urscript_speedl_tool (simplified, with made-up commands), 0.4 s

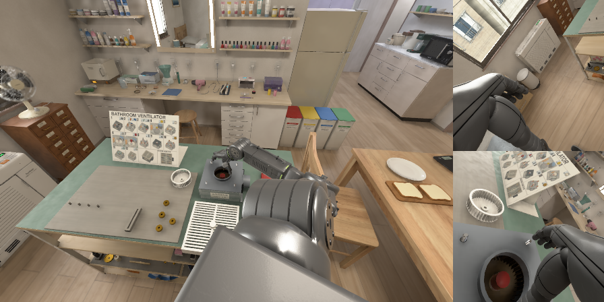R -22 608 566, -2 100 2, -68 -3 73, 81, tips 13 -20 98, 18 99 98, 4 100 99, -10 100 96, -24 97 79. L -487 336 -297, 0 100 0, 89 0 -46, 81, tips 13 10 103, 18 -89 104, 3 -90 105, -11 -90 102, -24 -88 86. Base. Head -62 42. Camera 757, 0 67 74, 100 0 0

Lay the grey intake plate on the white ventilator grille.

right: speedl(in_tool([0.003, -0.001, 0.022, 0.00, 0.00, 0.00]), a=5)
right: rq_move(0)
right: set_thumb([0.000, 0.000, 0.000])
right: set_index([0.000, 0.000, 0.000])
right: set_middle([0.000, 0.000, 0.000])
right: set_ring([0.000, 0.000, 0.000])
right: set_little([0.000, 0.000, 0.000])
left: speedl(in_tool([0.000, 0.000, 0.000, 0.00, 0.00, 0.00]), a=5)
left: rq_move(0)
left: set_thumb([0.000, 0.000, 0.000])
left: set_index([0.000, 0.000, 0.000])
left: set_middle([0.000, 0.000, 0.000])
left: set_ring([0.000, 0.000, 0.000])
left: set_little([0.000, 0.000, 0.000])
set_base([0.000, 0.000, 0.000])
set_head([0.00, 0.00])
